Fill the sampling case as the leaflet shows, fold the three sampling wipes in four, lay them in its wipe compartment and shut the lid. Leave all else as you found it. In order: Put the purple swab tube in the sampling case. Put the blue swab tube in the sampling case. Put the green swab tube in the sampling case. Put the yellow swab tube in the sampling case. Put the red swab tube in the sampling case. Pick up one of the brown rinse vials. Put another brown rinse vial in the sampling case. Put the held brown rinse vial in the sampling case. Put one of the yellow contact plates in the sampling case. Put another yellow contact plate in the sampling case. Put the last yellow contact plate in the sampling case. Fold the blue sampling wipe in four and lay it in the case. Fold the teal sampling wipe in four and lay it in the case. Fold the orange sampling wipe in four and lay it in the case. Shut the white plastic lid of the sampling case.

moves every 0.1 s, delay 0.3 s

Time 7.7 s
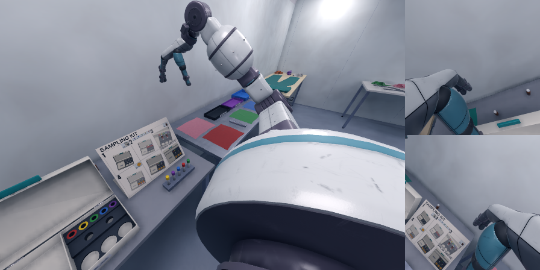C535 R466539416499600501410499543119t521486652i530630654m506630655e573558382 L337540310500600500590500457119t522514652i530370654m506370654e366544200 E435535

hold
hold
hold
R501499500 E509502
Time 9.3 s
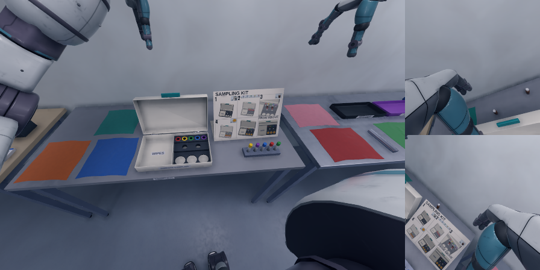C550 R620535379500600500474500596119t521486652i530630654m506630655e664554276 L456536407500600499526499403119t522514652i530370654m506370654e392542313 E484550

hold
hold
R498504499t500501500i500499500m500499500
R495509497501501500500t500504501i500496501m500496500
R491517494t500507501i500493501m500492500
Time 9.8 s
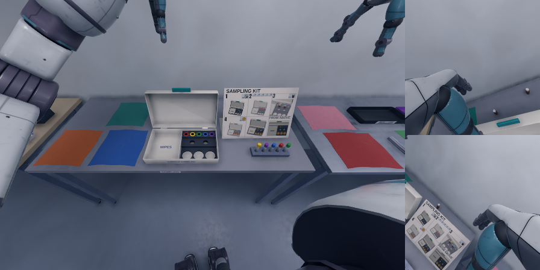C550 R624535376500600500476500597119t521486652i530630654m506630655e665553271 L461536408500600499523499403119t522514652i530370654m506370654e395541316 E486550

R488524492500502500500t500509501i500491501m500490500
R484532490499503500500t500511500i500490500m500489500e495532496
R480537488499504500500t500511500i500490500m500489500
R479539487500504500500t500511500i500490500m500489500
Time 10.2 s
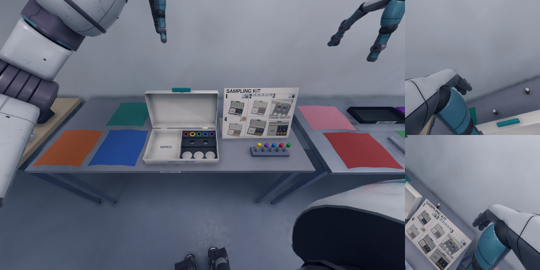C550 R621540374500600501478499597112t521492653i530624655m506625654e663563272 L461536408500600499523499403119t522514652i530370654m506370654e395541316 E486550

R479539487500503500500t500511500i500489500m500489500
R480539487500503500500t500511500i500489500m500489500
R480539487500504500500t500511500i500490500m500489500
R480540487499504500500t500511500i500490500m500489500
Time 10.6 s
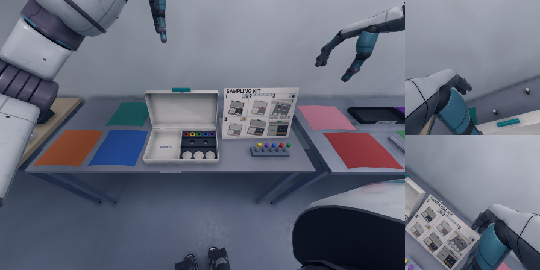C550 R613557369500600501484499599086t522505653i530611655m506611654e660580268 L461536408500600499523499403119t522514652i530370654m506370654e395541316 E486550

R479540487499503500500t500499500i500500499m500499500
R479539487500503500500t500507499i500494499m500498499
R480539488500504500500t500499500i500498500m500498500
R480539488500504500500t500504500i500495500m500495500
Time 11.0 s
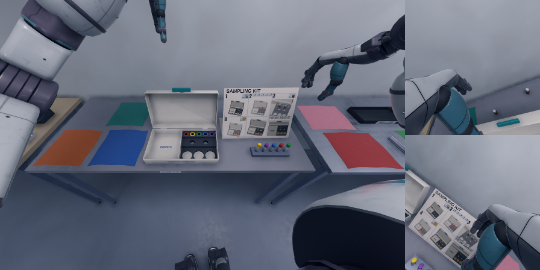C550 R604574363500600501489499599059t522518653i530598655m506598655e655594263 L461536408500600499523499403119t522514652i530370654m506370654e395541316 E486550

R479539487500503500500t500503500i500497500m500496500
R480539487500503500500t501512499i500493499
R481540488500504500500t499500500i500499500m500499500
R483542491500503501500t500501500i500499500
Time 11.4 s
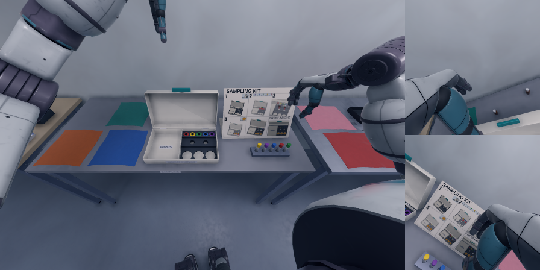C550 R595592358500600501495499600055t522519653i530595654m506595654e650605255 L461536408500600499523499403119t522514652i530370654m506370654e395541316 E486550

R487543494500502500500t499497501i500503501
R492545498500501500500
R496545502
R499540503
